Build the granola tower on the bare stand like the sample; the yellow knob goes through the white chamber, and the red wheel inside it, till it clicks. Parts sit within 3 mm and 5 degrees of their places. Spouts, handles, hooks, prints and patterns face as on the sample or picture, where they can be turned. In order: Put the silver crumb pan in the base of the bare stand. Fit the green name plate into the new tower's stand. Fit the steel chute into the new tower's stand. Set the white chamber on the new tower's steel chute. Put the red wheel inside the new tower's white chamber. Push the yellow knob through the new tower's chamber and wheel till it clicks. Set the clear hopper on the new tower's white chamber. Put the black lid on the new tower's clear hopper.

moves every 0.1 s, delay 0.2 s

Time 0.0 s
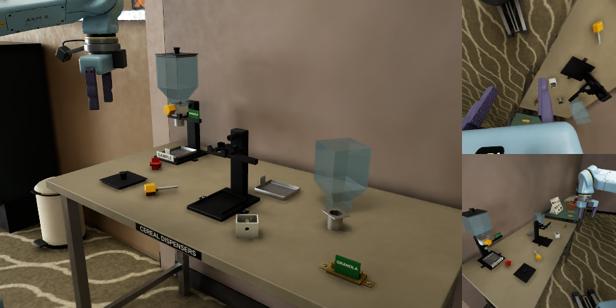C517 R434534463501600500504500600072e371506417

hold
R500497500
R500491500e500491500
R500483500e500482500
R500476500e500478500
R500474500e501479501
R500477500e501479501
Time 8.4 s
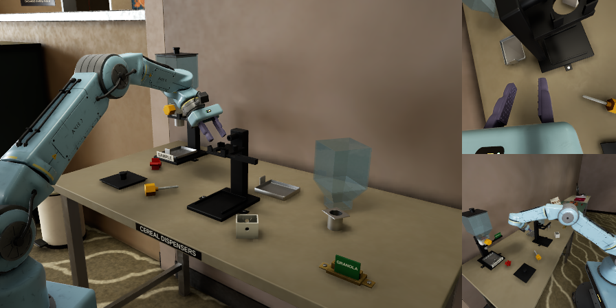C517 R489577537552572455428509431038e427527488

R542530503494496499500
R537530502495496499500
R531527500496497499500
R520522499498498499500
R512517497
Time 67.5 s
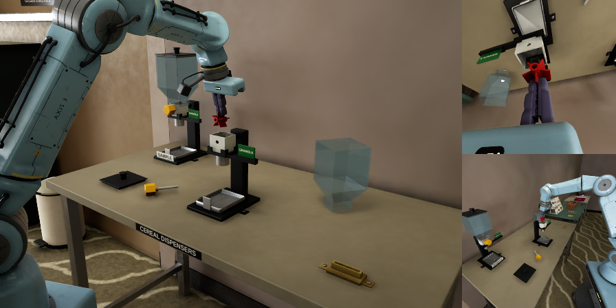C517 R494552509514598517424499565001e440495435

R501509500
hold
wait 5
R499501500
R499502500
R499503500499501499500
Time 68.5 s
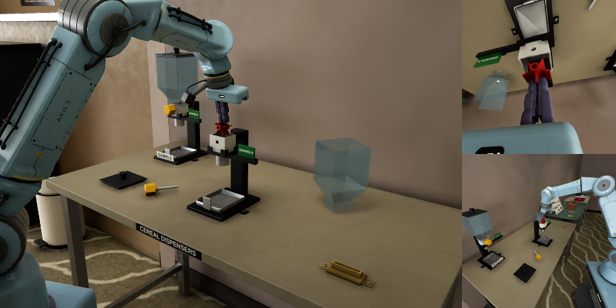C517 R494556509513598517423499564001e442495434

R500503499
R499503499
R500504499
R500504501
R501503502
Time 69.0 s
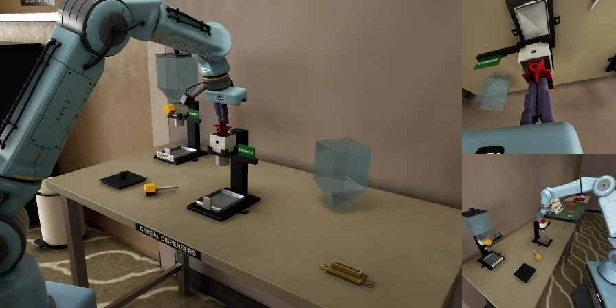C517 R494557509515598517424500564001e441495434

R501501501501500498500
R501501500504500496500
R499501498506500495500
R498502498507500495500
R499503499505500496500
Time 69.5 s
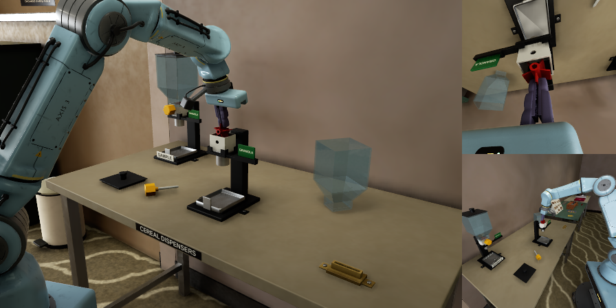C517 R494559509517597519424501564001e441495433

R500505500
R500505500501500499500
R500505500
R500505500
R500505500
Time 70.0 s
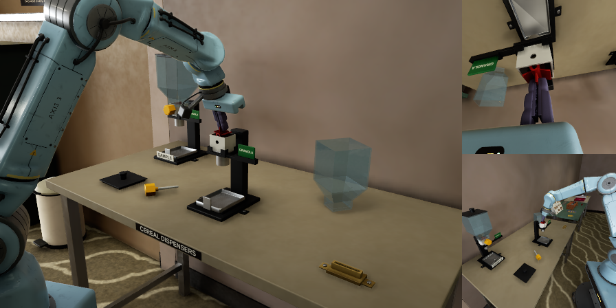C517 R494561508523594526423501564001e438493431

R500505499
R500505500
R500505500
R500505500
R500504500
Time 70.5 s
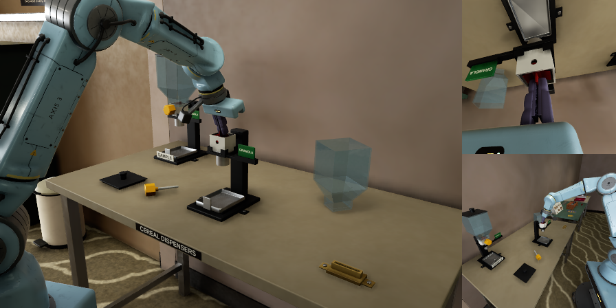C517 R494564508523594526424501564001e438493431

hold
hold
R500501500500500501510
R500501500500500501507
hold
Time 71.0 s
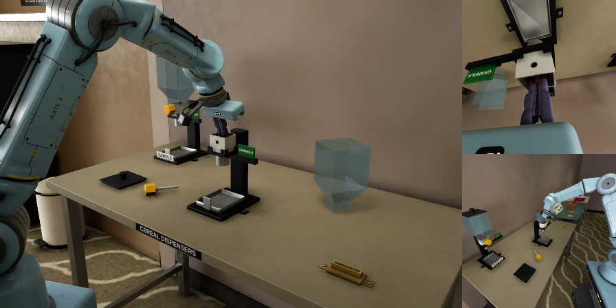C517 R494565508523594526423501564001e439493431

R500499500
R499499501
R498499502
hold
R499500501
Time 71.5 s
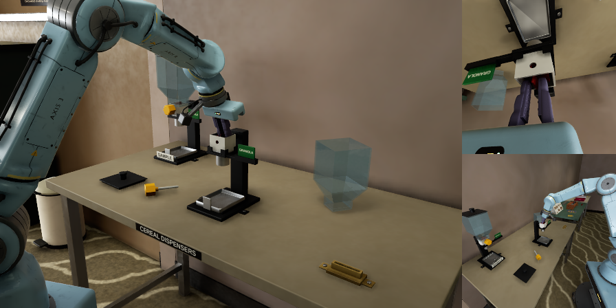C517 R494565509522594526423500564013e439493431

hold
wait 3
R499492499
R497484498500501500500
R491482499499503501500
R484485502499505502537
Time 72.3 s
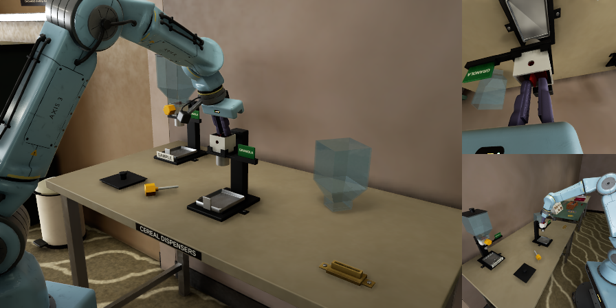C517 R493562509523594526424500565013e438493431

R473491507499508502500
R464498510498510503500
R458508515498511504500
R456516516498511504500
R456522517498510503500e492501514
